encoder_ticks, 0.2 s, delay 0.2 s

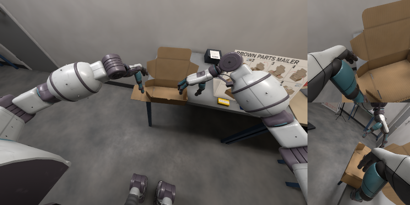R joints 69 40 -43 105 86 -81 -47, 643 -105 874, 1 3 -100, -6 100 3, 76, tips 21 10 153, 30 107 155, 6 107 155. L joints 61 58 -44 127 38 -68 74, 650 188 891, 6 -35 -94, -99 -15 0, 119, tips 21 18 149, 30 -134 151, 6 -135 152. Torso joints 439. Base. Camera 203 16 1380, 53 13 -84, 23 -97 0
2832,2508,1564,3245,3030,1127,1517,76,21,10,153,30,107,155,6,107,155,2737,2712,1542,3493,2484,1273,2886,119,21,18,149,30,-134,151,6,-135,152,439,0,0,2048

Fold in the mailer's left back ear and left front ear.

2842,2448,1535,3285,2839,1188,1819,90,21,3,153,30,114,155,6,114,154,2696,2717,1559,3503,2436,1279,2960,119,21,18,150,30,-134,151,6,-136,152,439,0,0,2048
